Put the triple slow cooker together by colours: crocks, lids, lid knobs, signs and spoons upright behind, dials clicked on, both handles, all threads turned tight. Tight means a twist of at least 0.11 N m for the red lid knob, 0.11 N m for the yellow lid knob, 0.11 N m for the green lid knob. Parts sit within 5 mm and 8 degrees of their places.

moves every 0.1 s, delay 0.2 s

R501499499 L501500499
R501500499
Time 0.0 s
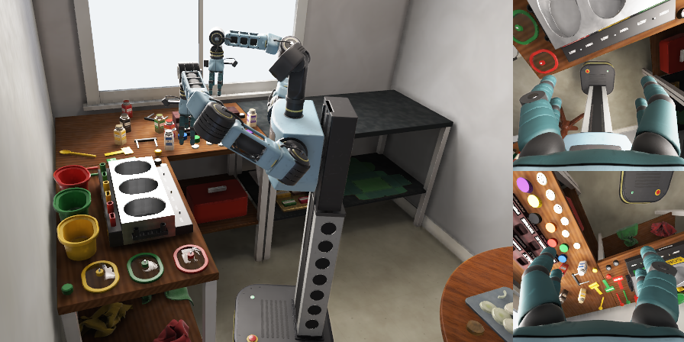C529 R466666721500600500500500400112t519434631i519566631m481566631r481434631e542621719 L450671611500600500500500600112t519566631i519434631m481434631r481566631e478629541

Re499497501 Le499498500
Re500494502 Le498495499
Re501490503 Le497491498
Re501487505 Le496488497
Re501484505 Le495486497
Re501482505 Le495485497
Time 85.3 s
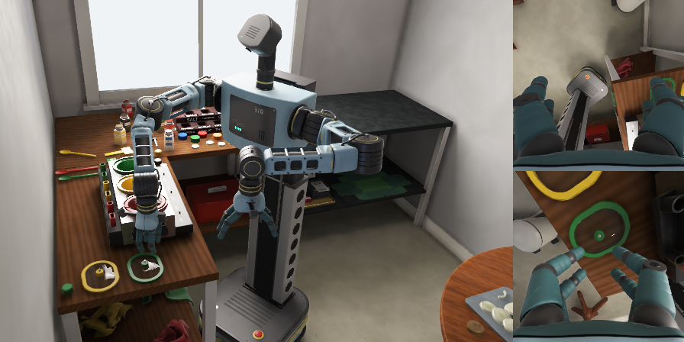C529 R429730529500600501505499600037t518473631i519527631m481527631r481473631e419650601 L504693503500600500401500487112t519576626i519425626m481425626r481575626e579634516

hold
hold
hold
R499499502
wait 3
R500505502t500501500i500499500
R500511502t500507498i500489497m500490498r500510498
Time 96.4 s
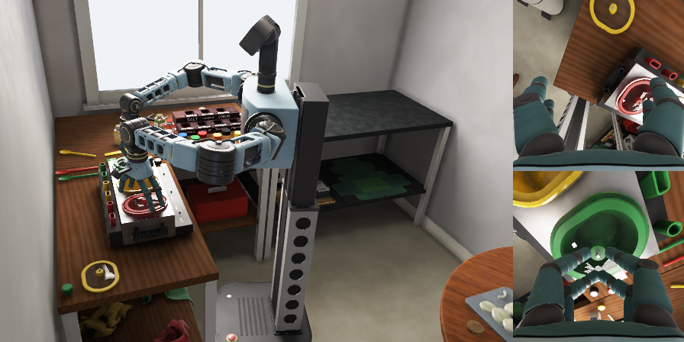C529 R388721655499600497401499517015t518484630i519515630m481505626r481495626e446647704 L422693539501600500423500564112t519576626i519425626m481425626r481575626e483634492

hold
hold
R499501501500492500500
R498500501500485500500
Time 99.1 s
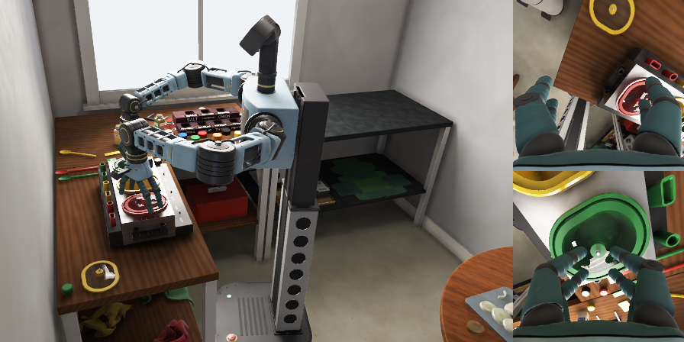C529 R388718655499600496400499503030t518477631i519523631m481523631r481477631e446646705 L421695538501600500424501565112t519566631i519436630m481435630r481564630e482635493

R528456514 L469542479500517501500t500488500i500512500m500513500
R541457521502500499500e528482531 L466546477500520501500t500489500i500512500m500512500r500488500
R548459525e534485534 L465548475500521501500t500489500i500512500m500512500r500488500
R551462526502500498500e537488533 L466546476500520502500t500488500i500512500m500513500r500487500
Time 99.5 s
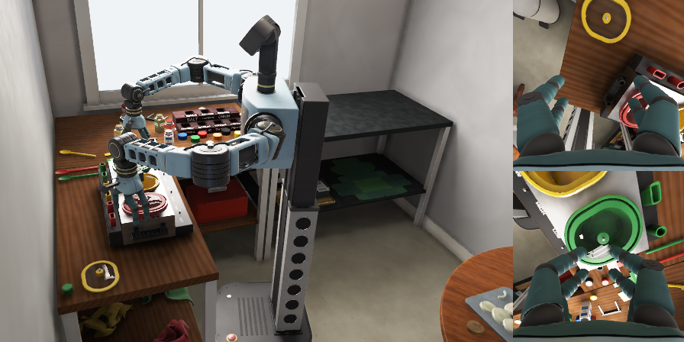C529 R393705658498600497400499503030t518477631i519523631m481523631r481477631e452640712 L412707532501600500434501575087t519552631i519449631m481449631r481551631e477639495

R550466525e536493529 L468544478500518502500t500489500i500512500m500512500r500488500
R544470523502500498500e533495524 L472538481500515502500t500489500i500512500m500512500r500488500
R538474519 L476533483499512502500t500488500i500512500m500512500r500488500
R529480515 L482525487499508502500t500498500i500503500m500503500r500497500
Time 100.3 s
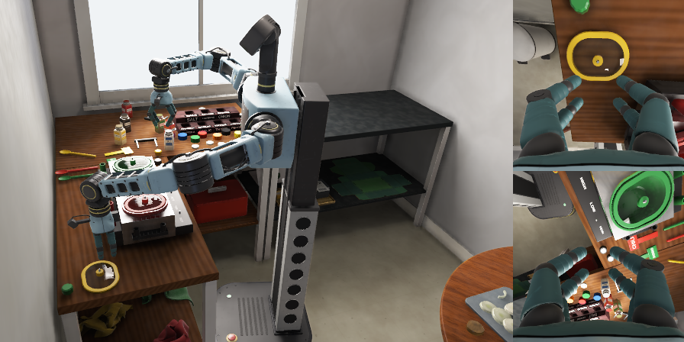C529 R417687672499600500400500502030t518477631i519523631m481523631r481477631e470637728 L396730520501600500460500592041t519530631i519472630m481472630r481527630e467649504

Lt500493499i500510498m500510498r500491498
Lt500503501i500494502m500494502r500507502
hold
L502502500t500502501i500495502m500496502r500504502
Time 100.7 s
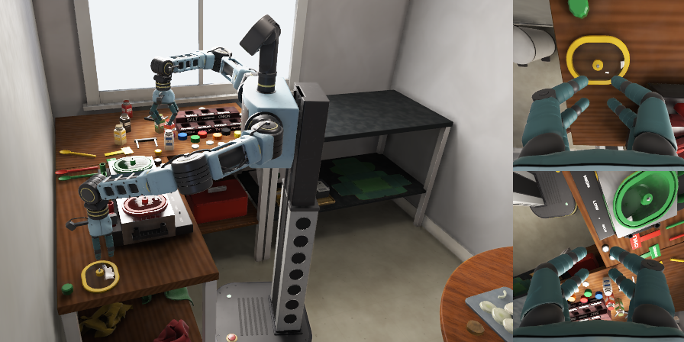C529 R417687672500600500400500502030t518477631i519523631m481523631r481477631e470637728 L395730520500600500460500592030t519525630i519478630m481478630r481522630e466649504

L501507499
L501516499r500499500
L501525499t500499500
L501530499
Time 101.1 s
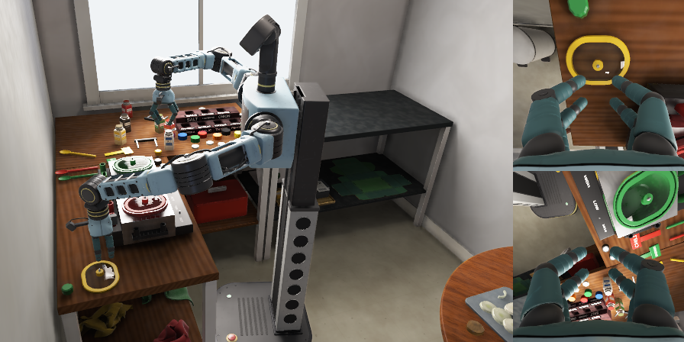C529 R418687672500600500400500502030t518477631i519523631m481523631r481477631e470637728 L395732519500600500460500592034t519525631i519475631m481475631r481525631e466651505

L501532499500499500500
L501529499
L501525500
L501520500
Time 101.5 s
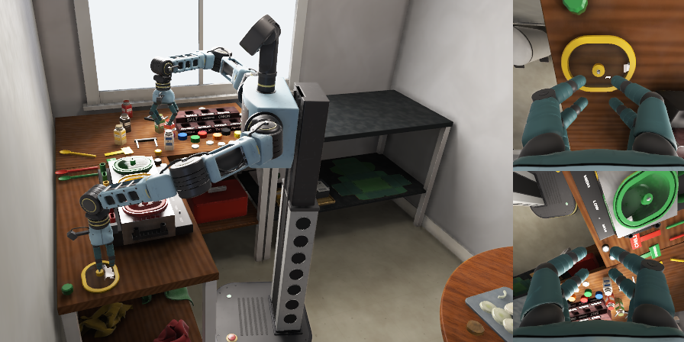C529 R417687672500600500400500502030t518477631i519523631m481523631r481477631e470637728 L395741519500600500460500592033t519525631i519475631m481476631r481524631e464656507

L501516500
L501511500
hold
hold
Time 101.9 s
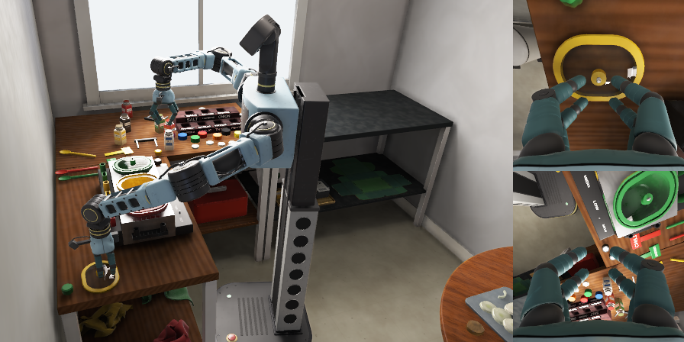C529 R417687672500600500400500502030t518477631i519523631m481523631r481477631e470637728 L395747519500600500459500591033t519525631i519475631m481476631r481524631e464658509

hold
Lt500494500i500507500m500507500r500494500
Lt500488500i500512500m500512500r500488500
Lt500495500i500505500m500504500r500496500
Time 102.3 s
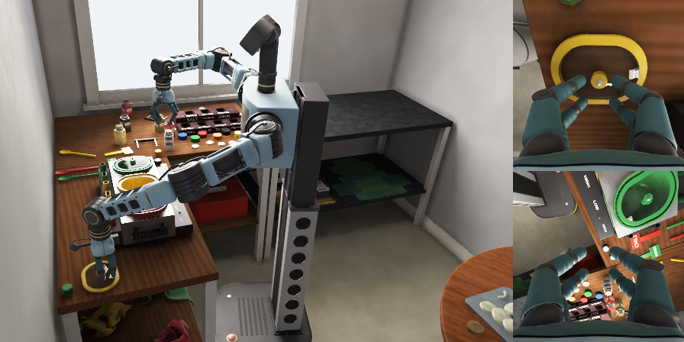C529 R418687672500600500400500502030t518477631i519523631m481523631r481477631e470637728 L395749519500600500459500591032t519524631i519476631m481477631r481524631e463659509

Lt500493498i500512496m500512496r500488496
Lt500486493i500524488m500523488r500478489
Lt500477488i500535479m500534479r500466480
L501498500i500535479
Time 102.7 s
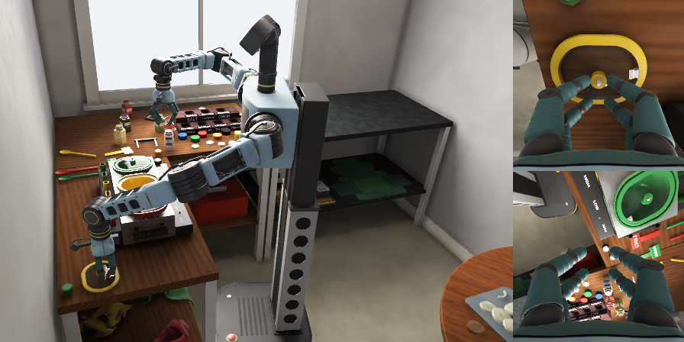C529 R417687672500600500400500502030t518477631i519523631m481523631r481477631e470637728 L395749519500600500459500591017t519517630i519484630m481490628r481510628e463659510

L501492500t500476488i500536478m500524484r500476484
L501484500
L501472500500501501500
L502462500500502500500t500479490i500533481m500521487r500479487
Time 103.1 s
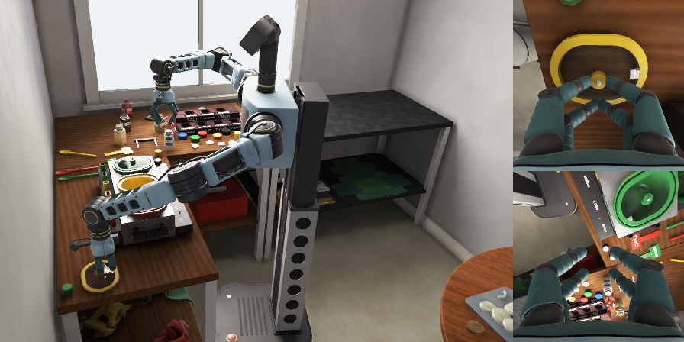C529 R417687672500600500400500502030t518477631i519523631m481523631r481477631e470637728 L395748519500600500459500591015t519516630i519484630m481495626r481505626e463659509

L501450500500507500500t500483493i500528486m500516491r500484491
L502442500500512500500t500480491i500532483m500519488r500481489e506473488
L501435502500517500500t500478490i500535480m500522486r500478486e506469489
L502432505500521500500t500477489i500536478m500524484r500476484
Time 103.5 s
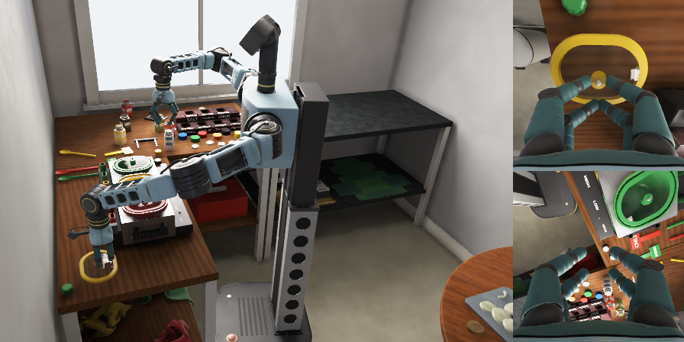C529 R417687672500600500400500502030t518477631i519523631m481523631r481477631e470637728 L395736519500600500463500593015t519516630i519484630m481495626r481506626e465654506

L504435517500525499500
L506442531500528499500
L507458547500530499500
L508472558500532500500
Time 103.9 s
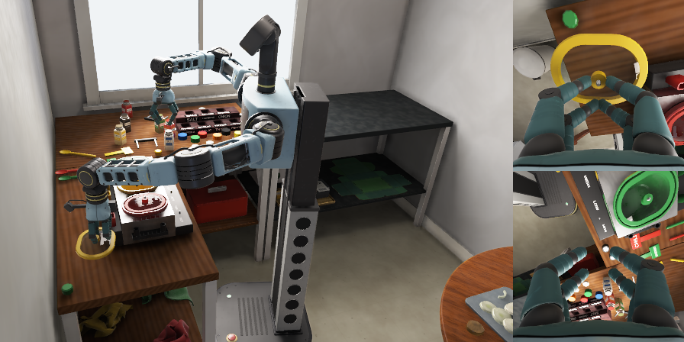C529 R418687672500600500400500502030t518477631i519523631m481523631r481477631e470637728 L396713523500600500490500599015t519516630i519484630m481496626r481505626e468642502

L509486566500533500500
L510493569500534500500
L510497571500534500500
L511499570501534500500e479498531
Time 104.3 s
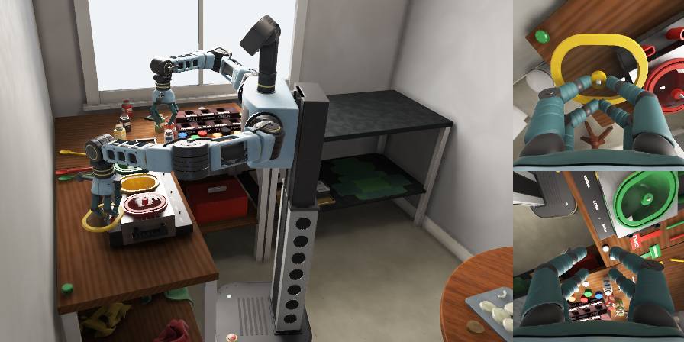C529 R417687672500600500400500502030t518477631i519523631m481523631r481477631e470637728 L397707540500600500521500598015t519516630i519484630m481496626r481505626e466640505

L511499570501534500500e479497535
L511499570501534500500
L510499570501533500500
L510499570501531500500
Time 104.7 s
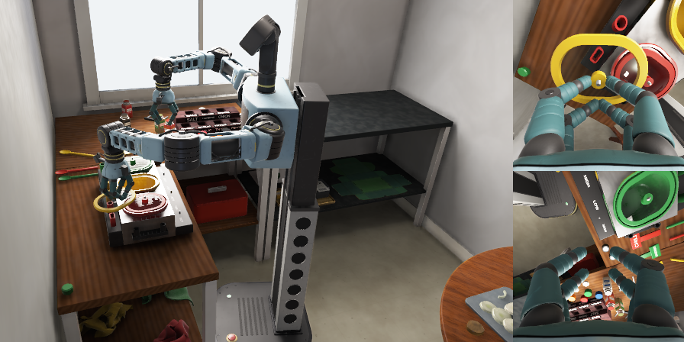C529 R417687672500600500400500502030t518477631i519523631m481523631r481477631e470637728 L399707566500600500560500580015t519516630i519484630m481496626r481505626e457639517

L510499570501529500500
L510499569500527500500
L510499566500524500500
L510500562501520500500
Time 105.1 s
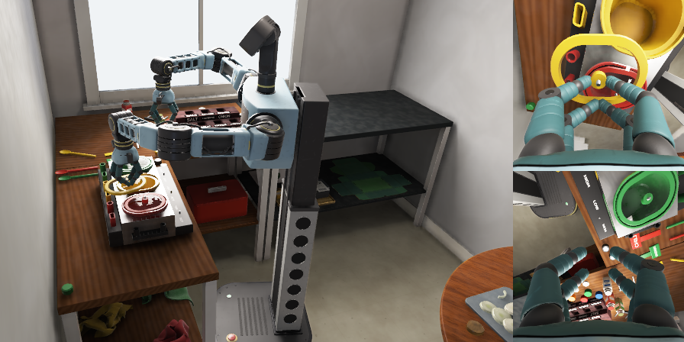C529 R417687672500600500400500502030t518477631i519523631m481523631r481477631e470637728 L400707589500600500583500556015t519516630i519484630m481496626r481505626e451640532

L509504552501515501500
L508508542501510501500
L505512527501506501500
L503513515
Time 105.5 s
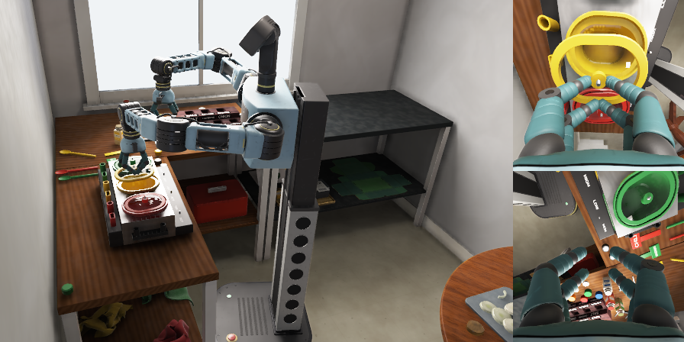C529 R417687673500600500400500502030t518477631i519523631m481523631r481477631e470637728 L402708607500600500592500539015t519516630i519484630m481496626r481505626e448642546

L502509506
hold
hold
hold
